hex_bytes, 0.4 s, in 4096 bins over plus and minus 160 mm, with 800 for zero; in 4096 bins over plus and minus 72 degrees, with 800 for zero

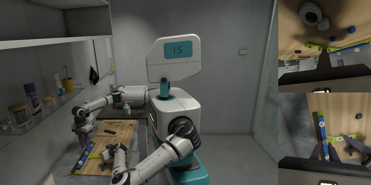R -400 681 933, 0 100 0, 91 0 -40, 30. L -288 730 923, -57 54 62, -74 0 -68, 0. Base. Camera 765, -2 33 94, 100 7 0

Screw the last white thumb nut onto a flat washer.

AD47E56F67FF800680B73800800800800800800FFF800800800
